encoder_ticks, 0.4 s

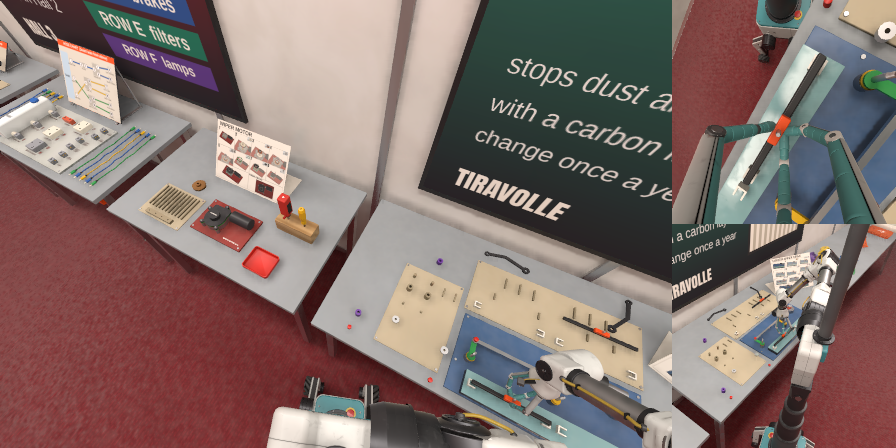R joints 11 108 -62 122 93 -46 35, 187 -549 68, -19 12 -97, 92 -34 -22, 8, tips 0 -20 198, 3 3 199, -5 3 199. Torso joints 476. Base. Camera 44 -4 1179, 55 8 -83, 13 -99 -1
2178,3277,1338,3432,3102,1522,2447,8,0,-20,198,3,3,199,-5,3,199,476,0,0,2048

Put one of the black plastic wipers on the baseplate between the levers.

2175,3265,1337,3420,3103,1519,2442,13,0,-4,193,-15,-11,189,13,-8,190,476,0,0,2048
